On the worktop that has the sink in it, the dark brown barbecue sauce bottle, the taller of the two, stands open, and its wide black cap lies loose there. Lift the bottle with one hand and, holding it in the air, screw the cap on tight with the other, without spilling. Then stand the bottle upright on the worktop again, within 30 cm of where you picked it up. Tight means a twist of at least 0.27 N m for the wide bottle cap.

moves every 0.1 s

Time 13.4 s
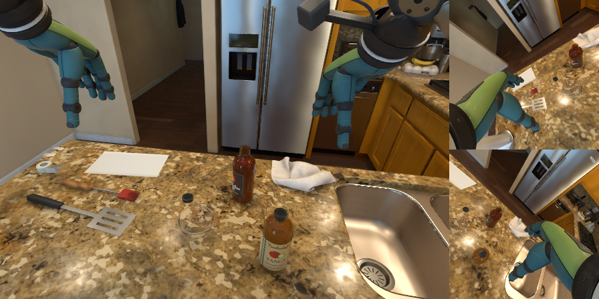C531 R545541339501600500503500600096t515488623i521606624m504606625r487607622l472604602e605532268 L444535343500600499498499400096t515512623i521394624m504394625r487393622l472396602e375516275 E521532

hold
E490508
E466528
E438551
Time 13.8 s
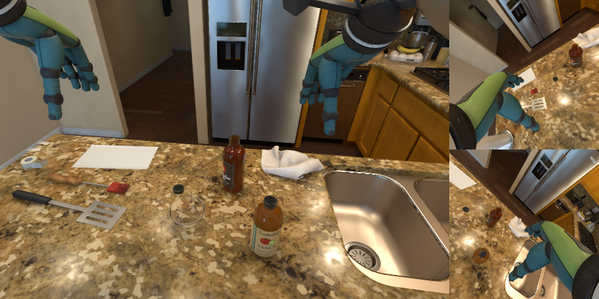C535 R536540343501600500495500600096t515488623i521606624m504606625r487607622l472604602e602530277 L435533339500600499505499400096t515512623i521394624m504394625r487393622l472396602e371514266 E517535

E419566
E423563
E446544
hold
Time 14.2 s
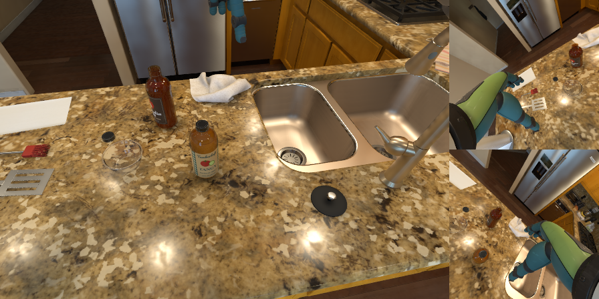C549 R499534352500600501466500594096t515488623i521606624m504606625r487607622l472604602e581524309 L404527318500600499535499406096t515512623i521394624m504394625r487393622l472396602e365508229 E500549

hold
hold
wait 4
Lr500501500
Li501500500m501500500r500518501l500505503
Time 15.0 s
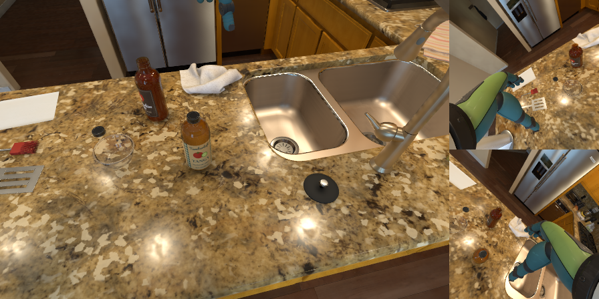C550 R497534352500600501463500593096t515488623i521606624m504606625r487607622l472604602e580524311 L402527316500600499537499407096t515512623i521394624m504394625r487393622l472396602e365508227 E498550

Li502500500r501547490l503533506
Li502500500m502500500r502562461l507560489
Lr502544450l507557460
Lr501517458l502529455
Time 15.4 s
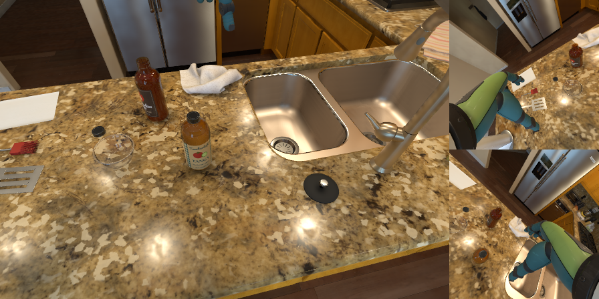C550 R497534352500600501463500593096t515488623i521606624m504606625r487607622l472604602e580524311 L402527316500600499537499407096t515512623i523395624m506394625r489458587l478456591e365508227 E498550

Lr501502480l501506472
hold
L500501500t500498501i500505501m500502500l501499495
R498504504499500503500 L498508500500502500500t500493501i500511501m500508500r500500499
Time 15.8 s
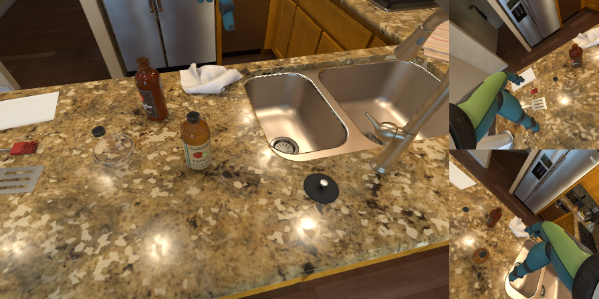C550 R497534352500600501463500593096t515488623i521606624m504606625r487607622l472604602e580524311 L402527316500600499537499407096t515512623i523396625m506394625r490460567l479462562e365508227 E498550

R496509509498501507500 L495517500500505500500t500489501i501514501m500512500
R494514513497502511500 L493527500500508500500t500487501i501512500m500512500
R492517515496501514500 L491535500500510500500t500488500i500511500m500512500
R491520517495501516500 L490541500500512500500t500488500i500504500m500512500
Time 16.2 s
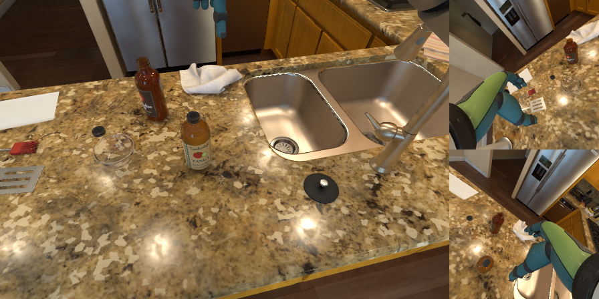C550 R493539358485599496465498594096t515488623i521606624m504606625r487607622l472604602e581532312 L399538316500600499526499404072t515497625i524413626m506409625r490460566l479461560e360521227 E498550

R490521518495502516500 L489542501500512500500t500495500i500505500m500505500
R490521519495502517500 L489543501500512500500t500495500i500504500m500505500
R491521519495502517500 L489543501501512500500t500497500i500502500m500502500
R491522519495502517500 L490542503501512501500t500486499i499505500m500507499r500500498l500500498e502569507
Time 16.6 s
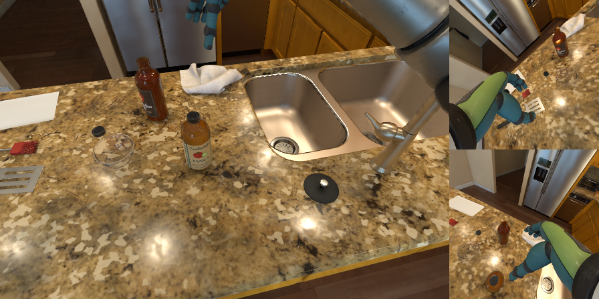C550 R488548365461591490468497595096t515488623i521606624m504606625r487607622l472604602e583545313 L394557316501600500508500400058t515490624i524418626m506417625r490460566l479461560e355551229 E498550

R490522519495502517500 L491543507500512501500t500498500i500501500m500501500r500501500l500501500e506554503
R490523519495502517500 L495542514499511501500r500500501
R490522518495502517500 L499536521500510500500r500500501l500500501
R492518515496502514500 L503526523500507500500i500499500
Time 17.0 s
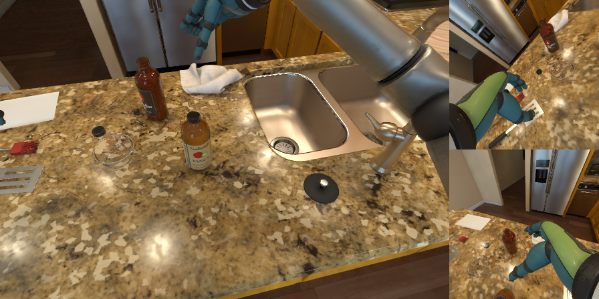C550 R483557374439577484471497596096t515488623i521606624m504606625r487607622l472604602e582559313 L392576322500600500490500400053t515487624i524419626m506418625r490460566l478461560e357567230 E498550

R494514512497501511500 L505516522500504500500e496475504
R494512509497501509500 L504511520501502500500e497479508
R494513510497501509500 L504510522e502504517
R493514512497502511500 L506508526e508530533
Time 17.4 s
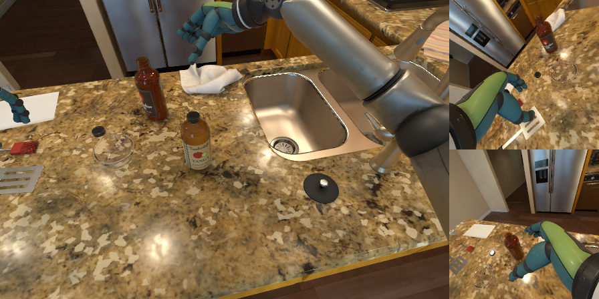C550 R480562379427566482473497596096t515488623i521606624m504606625r487607622l472604602e580567312 L394582332500600500486500401054t515488624i524418626m506418625r490460566l478461560e356561235 E498550

R493517514497502512500 L510506531
R492519515496502514500 L512506534500501500500
R490520516495502516500 L513506538
R489523518495502516500e482525495 L514507541
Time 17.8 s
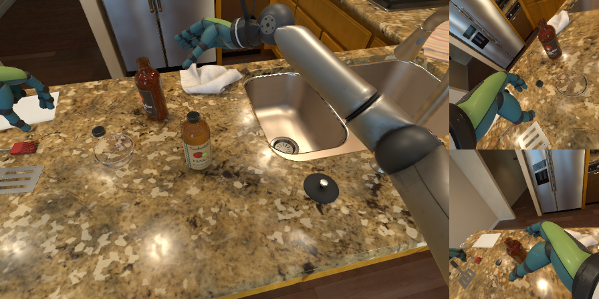C550 R475570385415548480476498597096t515488623i521606624m504606625r487607622l472604602e575577311 L399585347500600499485499401054t515488624i524418626m506418625r490460566l478461560e364575254 E498550

R489523519495502516500e478524495 L514508542
R487525518495502517500e472526494 L514511541501499500500
R485530517495502517500e466526492 L513517540
R484534514496502514500 L509523532
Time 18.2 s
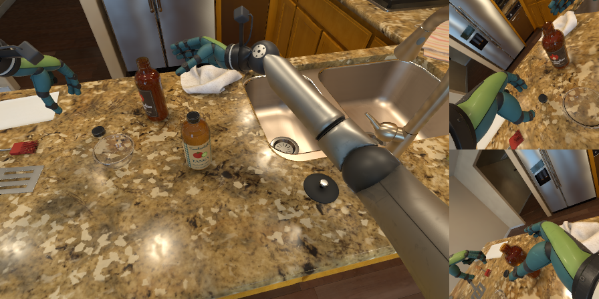C550 R469580393405524479478499598096t515488623i521606624m504606625r487607622l472604602e563588308 L406591364500600499485499401054t515488624i524418626m506418625r490460566l478461560e374580270 E498550

R482538508497502510500 L505530522
R484534502498501505500 L502529512
R488526499 L500523506
R494514499 L500514503
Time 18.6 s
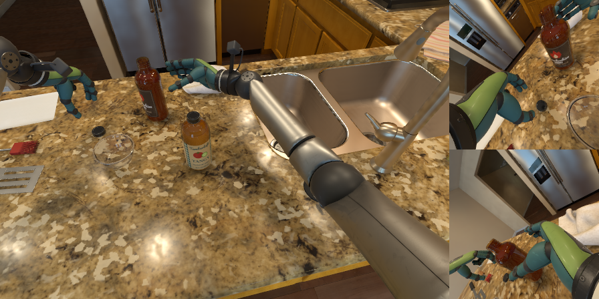C550 R463594395403514480480500598096t515488623i521606624m504606625r487607622l472604602e551594305 L407602371500600500486500401054t515488624i524418626m506418625r490460566l478461560e378585273 E498550

R497507499 L500507501
hold
hold
hold
hold
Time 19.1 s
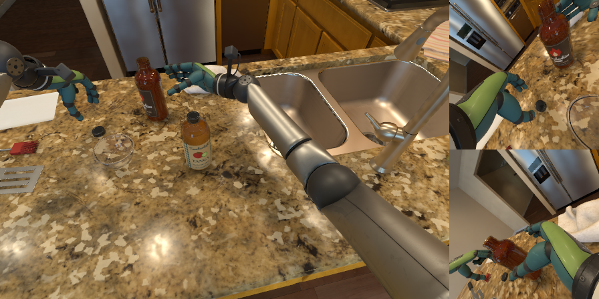C550 R462596395403514480480500598096t515488623i521606624m504606625r487607622l472604602e550595304 L407604372500600500486500401054t515488624i524418626m506418625r490460566l478461560e378585273 E498550

R487500495t500505501i500495501m500495500r500495500l500497502 L500510499
R474501489501500501500 L501521498
R467503488i500495501m500495500r500495500l500497502e489499499 L500528497
R469504492t500506500i500494500m500495500r500495500l500496502e490493503 L500528497
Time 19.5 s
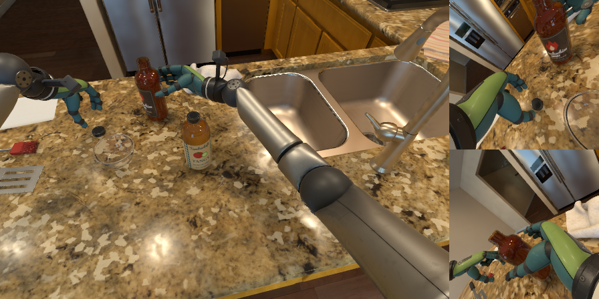C550 R453596391403513480480499598093t515493624i521600625m504601625r488602622l472601604e546595304 L407611371500600500486500401054t515488624i524418626m506418625r490460566l478461560e378588270 E498550

R473504494t500506500m500495500r500495500e488492503 L501525498
R476503495t500506500i500496500m500495500r500495500l500497501e488493502 L500521499
R487502498t500506500i500495500m500495500r500495500l500499501 L500515500
R496501499t500506500i500495500m500495500r500495500 L500510500
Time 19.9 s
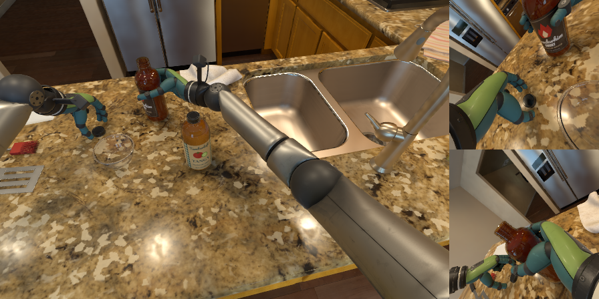C550 R443598390403513480480499598079t515500624i521594626m504595625r488595622l472597606e542592305 L408621370500600500486500401054t515488624i524418626m506418625r490460566l478461560e378591267 E498550

Rt500506500i500496500m500495500r500495500l500496502 L501508500
Rt500506500i500495500m500495500r500495500l500499500 L500506500
Rt500506500i500495500m500495500r500495500l500498501 L500503500
Rt500505500i500495500m500495500r500495500l500497501
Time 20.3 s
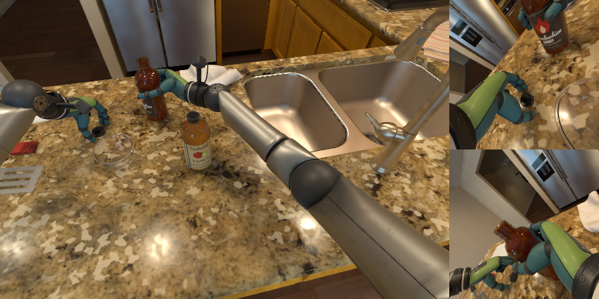C550 R443598389403513480480499598066t515507624i521587625m504589625r488589622l472596607e542592305 L408623370500600500486500401054t515488624i524418626m506418625r490460566l478461560e379592267 E498550

Rt500499500i500495500m500495500r500495500l501491503 L500500500
R500500501i500495500m500495500r500495500l501498501
Ri500495500m500495500r500495500l500496501
Ri500495500m500495500r500495500l500494500
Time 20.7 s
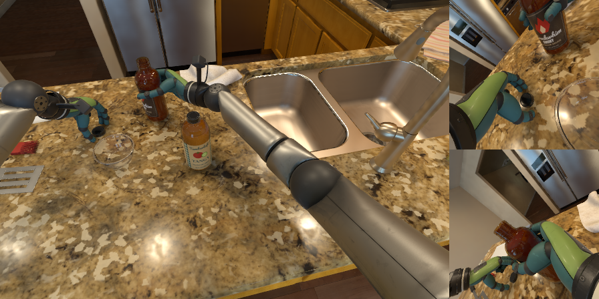C550 R443598390403513480480499598061t515506624i521581625m504583625r488582622l473591609e541592305 L408623370500600500486500401054t515488624i524418626m506418625r490460566l478461560e379592267 E498550

Ri500495500m500495500r500495500l500494501
Ri500495500m500495500r500495500l500495500 L500501500
Ri500495500m500495500r500495500l500495500 L500503500
Ri500495500m500495500r500501500l500501500 L500504500
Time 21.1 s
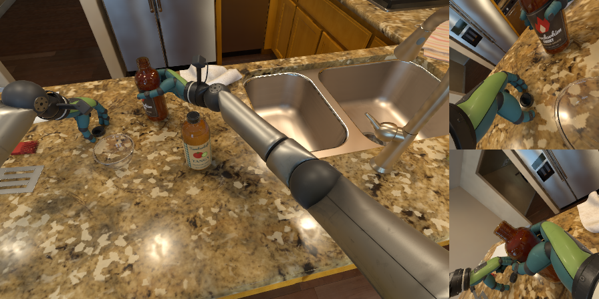C550 R443598390403513480480499598056t515505624i521576625m504577625r488578622l473584609e541592305 L408624370500600500486500401054t515488624i524418626m506418625r490460566l478461560e379593267 E498550

Ri501500500m500495500r500501500 L500500500
Ri500501500m500495500
Rt500505501i500498500m500500499 Lt500501500
Rt500507500i500495499m500500499r500499500
hold
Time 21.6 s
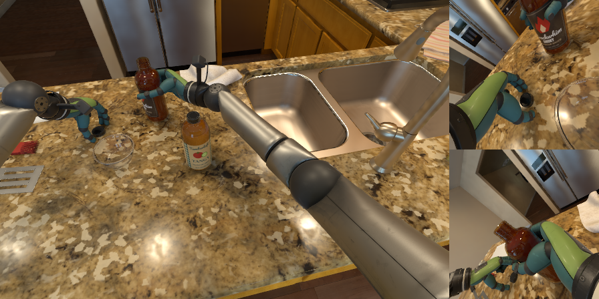C550 R443598389403513480480499598053t515506624i521574625m504574625r488579622l473585609e541592305 L408624370500600500486500401055t515488624i524418626m506418625r490460566l478461560e379593267 E498550

Rt500506500
Rt500509500i500495499m500497499r500498500 Lt500498500i500502500m500502500
Rt501524498i499488498m500493498r500497499l500499500 Lt500495500i500505500m500505500
Rt502537494i499481496m500490498r500495499
Rt502537493i499480495m500489497r500494499l500498500 Lt500495500i500505500m500505500
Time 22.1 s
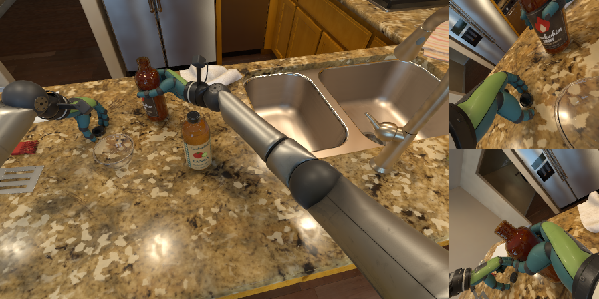C550 R443598389403513480480499598046t516512623i521573625m504573625r487578621l473585609e541592305 L408624370500600500486500401047t515485624i524423626m506422625r490460566l478461560e379593267 E498550

Ri499479495m500489497 Lt500496500i500505500m500505500
Rt502532494m500489496r500494499l500497500 Lt500496500i500506500m500505500
Lt500496500i500506500m500505500
Rr501493499 Lt500496500i500506500m500505500
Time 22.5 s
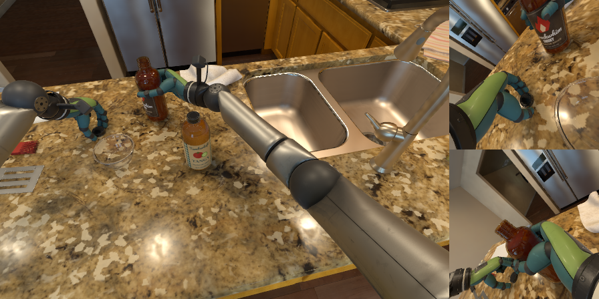C550 R443598389403513480480499598045t516513623i520573625m504573625r487577621l472584609e541592305 L408624370500600500486500401038t515481625i524429626m506428625r490460566l478461560e379593267 E498550

Lt500495500i500506500m500505500
Lt500495500i500506500m500505500
Rt501532494l500497500 Lt500499500i500506500m500505500
Lt500489497i499506498m500505498r500500499l501500499
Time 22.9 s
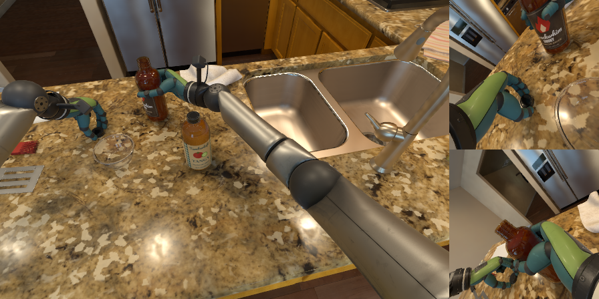C550 R443598389403513480480499598045t516512623i520573625m504573625r488577621l472583609e541592305 L408624370500600500486500401031t515480625i524435626m506433626r490460566l478461560e379593267 E498550

Lt502474493i498511496m500510496r500500497l501500497
Rl500496501 Lt504461486i498516494m500515493
L500499500i498517494r500500497l501500497
R500499501 L500492500t503464486i497518493m499518492r500500497l501500497
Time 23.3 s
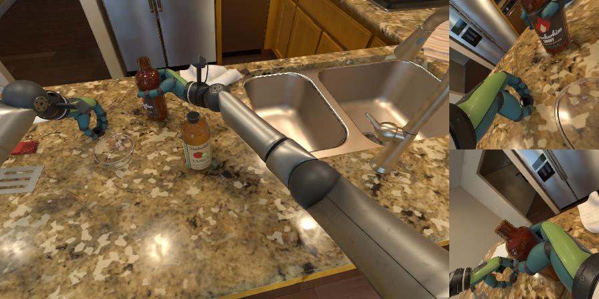C550 R443598389403513480480499598045t516512623i520572625m504573625r488577621l472583609e541592305 L408623370500600500486500401026t516476624i524436625m507433625r490460563l479461556e379592267 E498550

R500498501l501497500 L500481500m499519492r500500497
R501496500e506495504 L502472500500499499500r500500497l500500498
R501493500e508494505 L505469499500496499500r500500497l500500498
R500490500e507493505 L510466500500491500500
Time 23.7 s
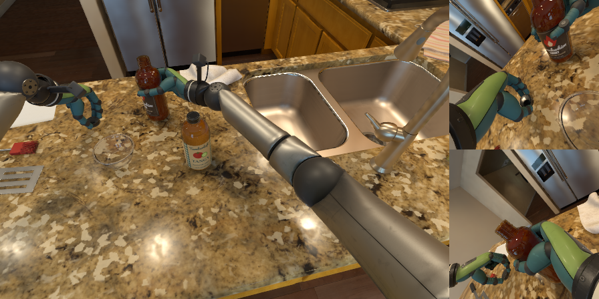C550 R443596389403513480480499598045t515512623i520573625m503573625r488577621l472583609e543591306 L409611370501600500490500400026t515476624i523436625m507433625r490460559l479461553e378589269 E498550

R499489500e506492505 L514466499500486500500i498518494r500499498l500499498
R500487500e507492506 L518466499500483500500
R500485500e508491506 L519466500499482500500
R501485499e510491506 L519466500499482500500r499499499l500499499
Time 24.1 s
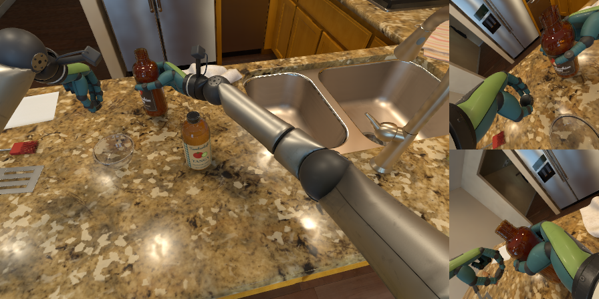C550 R443591389403513480480499598045t515512623i520573625m503573625r488577621l472583609e545588308 L417596370501600500516500401026t515476624i525437625m507433625r490460557l479460552e382586277 E498550

R503486498 L520467500500482500500
R505487495500500499500 L520467499500482500500
R507487494 L520466499499482500500t504464486r500498499l500499500
R510489492 L519466500499482500500
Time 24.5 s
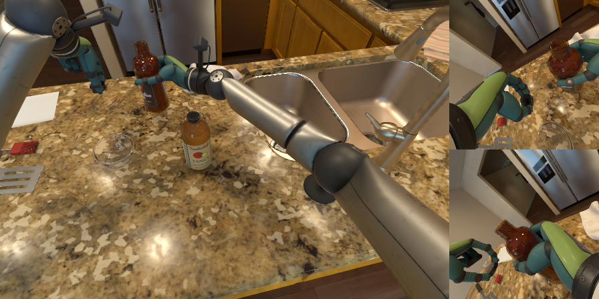C550 R445586387403514480480499598045t515512623i520573625m503573625r488577621l472583609e552585309 L425581370501600500542500409026t515476624i525437625m507433625r490458556l478458551e391581289 E498550

R511491490 L519467500500482500500
R512493488 L521467500500482500500e511461523
R513495487501500499500t500532494r500494499 L521467500499483500500e495433516
R514496486 L519466500499482500500e493419511
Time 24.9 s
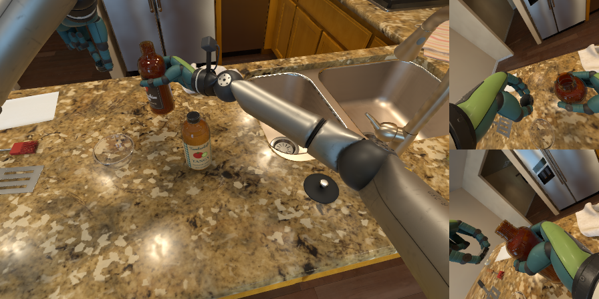C550 R451584382403514481480499598045t515512623i520572625m503573625r487577621l472583609e563584310 L434567370500600500565500424026t515476624i525437625m507433625r490457556l478458551e395563299 E498550

R514496487500501499500 L518468499499482499500e502422507
R513497487 L519467499499482499500e512426505
R512497488 L519468499499482499500e520433503
R511499489501500499500 L520472500500482499500e527441501
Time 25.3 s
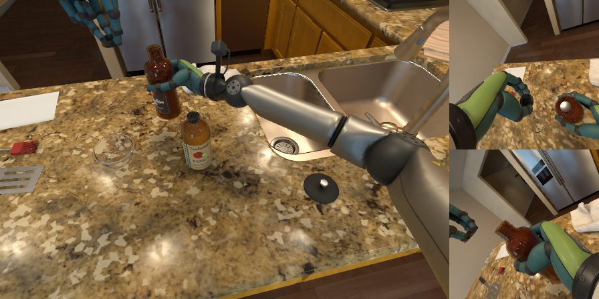C550 R456583376403515482482499598045t514512623i520572625m503573625r487577621l472583609e573580310 L442552370500600500584499446026t515476624i525437625m507433625r490457556l478458551e400531301 E498550

R511499490 L522477500500483500500e531450501
R509498491500501499500 L522484500499484500500e532461501
R508499492 L521489500499486500500e532470501
R507499493 L520494500500487500500t505464486e530477501
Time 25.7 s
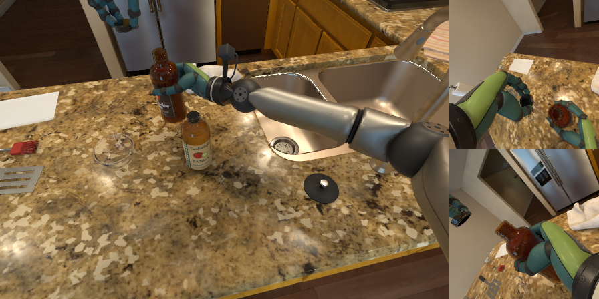C550 R460583372403515483483499598045t514512623i520572625m503573625r487577621l472583609e580574310 L452546370500600499594499467026t515476624i525437625m507433625r490457556l478458551e414513302 E498550

R507500494500500499500 L522496500500487500500e531481501
R506499495 L523498500500487500500e534484501
R505499497501501499500t503533494i501480495l500496501 L522499500500487500500e534486500
R502499498 L521500500500488500500e533489500
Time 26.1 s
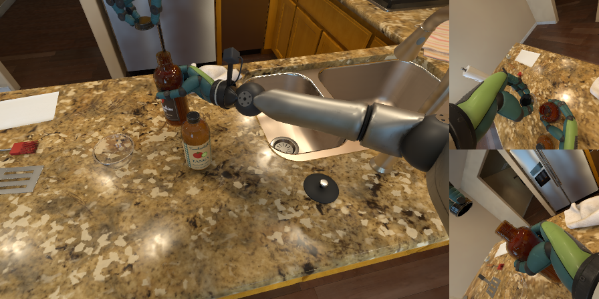C550 R462583370403516484484499599045t514512623i520572624m503573625r487577621l472583609e584569310 L461545370500600500599500486026t516476624i525436625m507433625r490457556l478458551e428506302 E498550

R501498499500500499500 L519502499500489500500t503470489i497515494m499516493l500500499e532492500
Rl501497500 L514507499500493500500t503474492i497512496m499514495e520498501
R500499501 L506512500500497500500e507503502
L501510500
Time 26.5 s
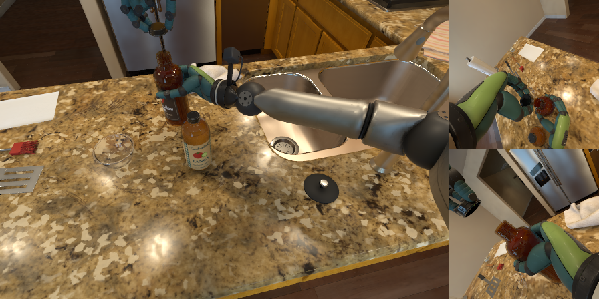C550 R462583370403516484483499599045t515512623i521572624m504573625r487577621l472583609e584568310 L466548370500600500600500495027t517476624i524436625m506433625r490457556l478458550e437504302 E498550

L500505500
hold
hold
hold
L501506501500500503500t501474492
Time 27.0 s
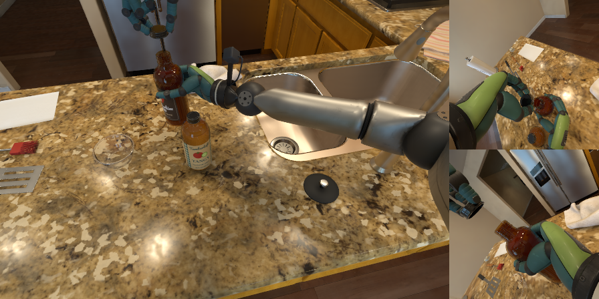C550 R462583370403516484483499599045t515512623i521572624m504573625r487577621l472583609e584568310 L466549370500600500600500495027t517477624i524436625m506433625r490457556l478458550e437505303 E498550

L503513502500500506500
L504517503500500507500
L503517502500499506500
L501515501501499504500
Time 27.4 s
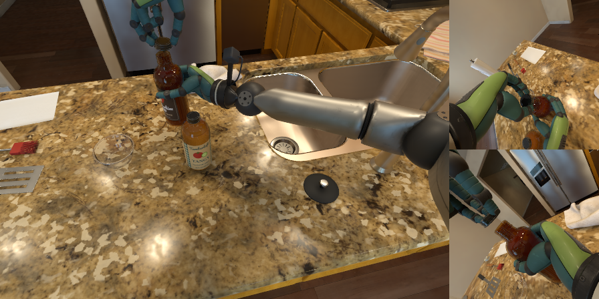C550 R462583370403516484483499599045t515512623i521572624m504573625r487577621l472583609e584568310 L467556371491600500600509495027t517477624i524436625m506433625r490457556l478458550e441508305 E498550

L500512500t500474492
L500507500
hold
hold
L500499499
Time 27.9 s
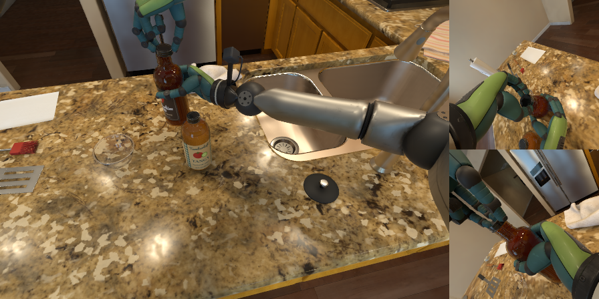C550 R462583370403516484483499599045t515512623i521572624m504573625r487577621l472583609e584568310 L467559371490599501599510496027t516476624i524436625m506433625r490457556l478458550e441510306 E498550

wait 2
L500500500
hold
Ri500481496m501489496l499496501
L500501500499501500500
L500502500
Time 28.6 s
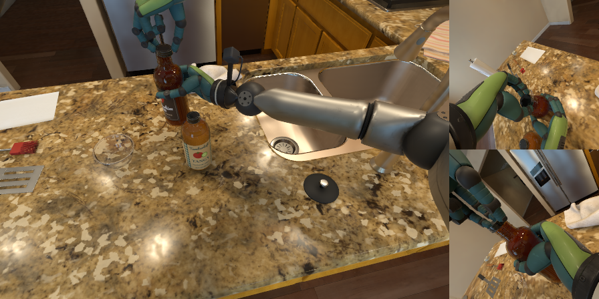C550 R462583370403516484483499599045t515512623i521572625m504572625r487577621l472583609e584568310 L467559371490599500599510495027t516476624i524436625m506433625r490457556l478458550e441510306 E498550

Rt503533494l500497500 L500502500
hold
L498501500
L496501500
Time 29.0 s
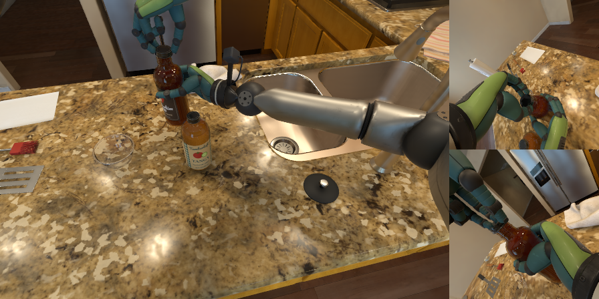C550 R462583370403516484483499599045t515512623i521572625m504572625r487577621l472583609e584568310 L466560371490599500599510495027t516476624i524436625m506433625r490457556l478458550e440510306 E498550

Rl500496501 L497501500500500497500
L498500500500500494500
L499501500500500493500
Rl501497500 L499501499500500494500t500474492m500514494
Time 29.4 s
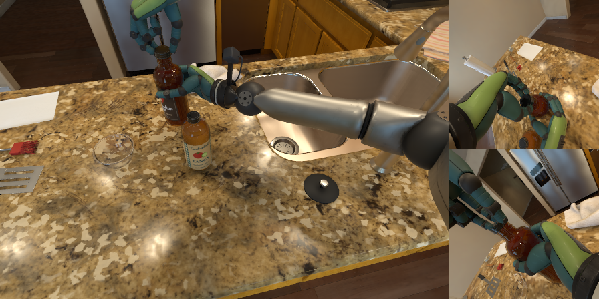C550 R462583370403516484483499599045t515512623i521572625m504572625r487577621l472583609e584568310 L466561371498600500600502495027t516476624i524436625m506433625r490457556l478458550e437510306 E498550

L500501499500500496500
L501500500
hold
hold
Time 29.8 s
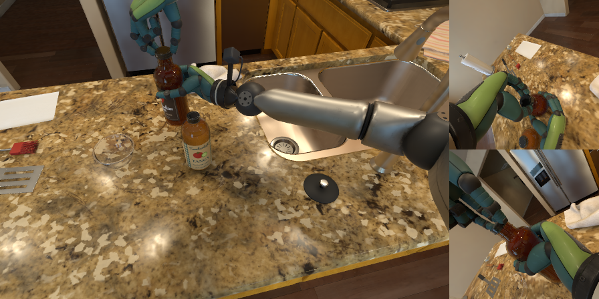C550 R462583370403516484484499599045t515512623i521572625m504572625r488577621l473583609e584568310 L466561371500600500600500495027t514476624i524436625m507433626r490457556l478458550e435510306 E498550

R500499500
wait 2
L500501499
L500502499
L500503500500511500500
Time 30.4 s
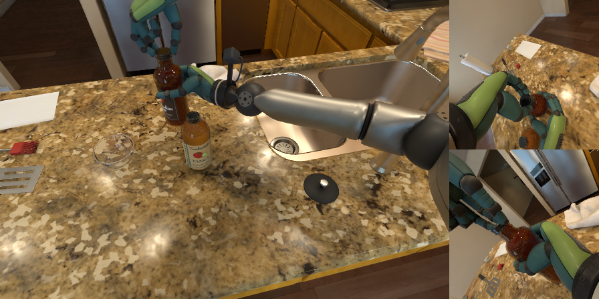C550 R462583370403516484483499599045t515512623i521572625m504572625r488577622l473583609e584568310 L466561371500600500600500493027t514476624i524436625m507433626r490457556l478458550e435511306 E498550

L501502500500530500500t503473491m499516493
L501501499500543500500t503471490i498514495l501500501
L501500498500547500500t504467489i498515495m499518492
L501500498500547499500t503464486i498517494m499519491
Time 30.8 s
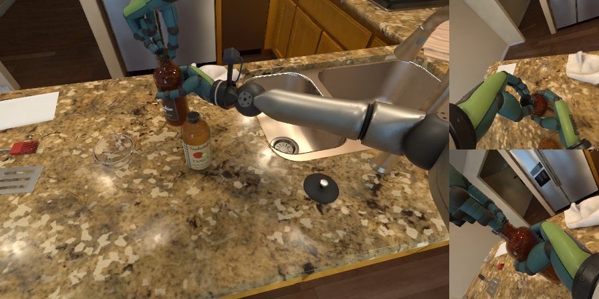C550 R462583370403516484484499599045t515512623i521572625m504572625r488577621l473583609e584568310 L466562371500600499576500435026t516476624i524436625m507433625r490457556l478458551e421508302 E498550

L501501498501547499500
L500501498501546499500
L500501499500547500500
L500501499500548500500
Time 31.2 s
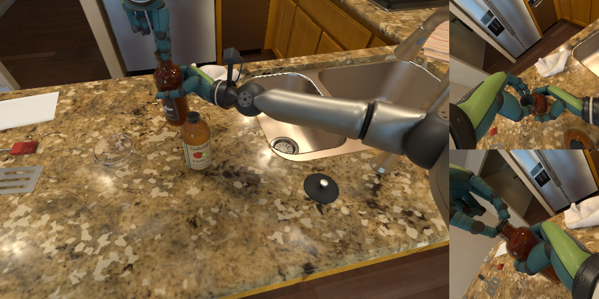C550 R462583370403516484484499599045t515512623i521572625m504572625r488577621l473583609e584568310 L467562371499600499515499401026t516476624i525437625m507433625r490457556l478458551e402513296 E498550

L500501499500548500500
L500501499500547500500
L499501499500546499500
L498501499500547499500
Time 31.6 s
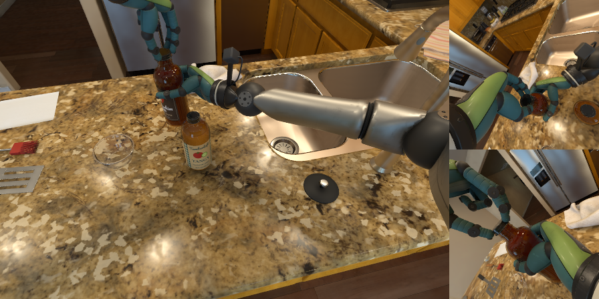C550 R462583370403516484484499599045t515512623i521572625m504572625r488577621l473583609e584568311 L466562371499600500447499415026t516476624i525437625m507433625r490457556l478458551e392524294 E498550

L498501500500548500500
L499502500500548500500
L499502500500548500500
L498501501500547500500
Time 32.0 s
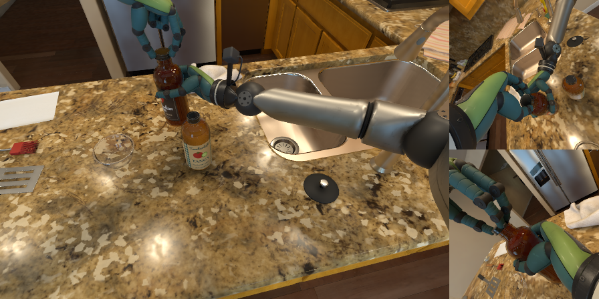C550 R462583370403516484484499599045t516512623i521572625m504572625r487577621l472583609e584568311 L466562371499600502404499470026t516476624i525437625m507433625r490457556l478458551e394534298 E498550

L498502501499547500500
Rr500493498 L499502501499548500500
L499502500500536500500
L500502499499517500500
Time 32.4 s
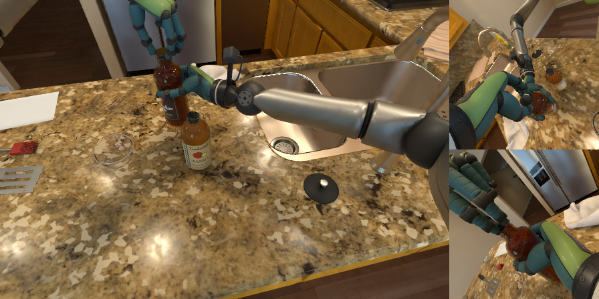C550 R462583370403516484484500599045t516513623i521572625m504572625r487576621l472582609e584568310 L466563371501600502404500527026t516476624i525437625m507433625r490457556l478458551e409537307 E498550

hold
hold
L500500500500500500500t502466487i496516494m498518492
Lt501483496i498508498m499509497
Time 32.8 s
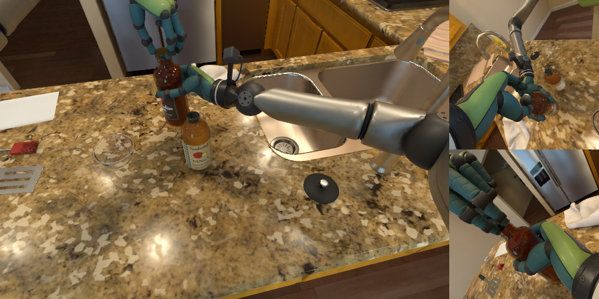C550 R462583370403516484484499599045t516513623i521573625m504572625r487576621l472582609e584568310 L466562370502600502404501529026t516476624i525436625m506433625r490457556l478458551e411537308 E498550

L499501501499501501500t500501500i501500500m501500500
Li501499500m501499500
Rt500532495i499480496 Lt500501500i500499500m501499500
Lt499501500i499498500m500498500
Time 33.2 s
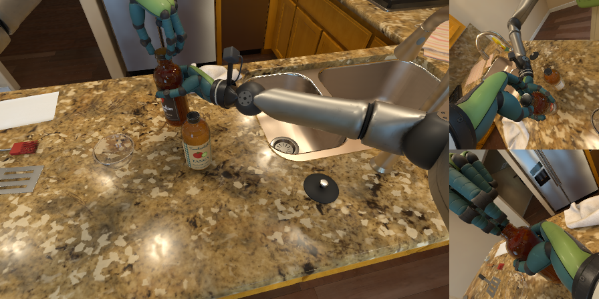C550 R462583370403516484483499599045t516512623i520573625m504572625r487576621l472582609e584568310 L466563371501600501405500530031t517478625i526434626m507431625r490457556l478458551e412537308 E498550

L500501500500496500500t499503500i500497500m500497500
L500500500500479500500t498507499i500489499m500491499r500500503l500500502
L499500499500461500500t498505500i499489499m499493500r500500504l500501504
L499499498500453499500t499502500i498493500m499497500r500501503l501503504e456497476
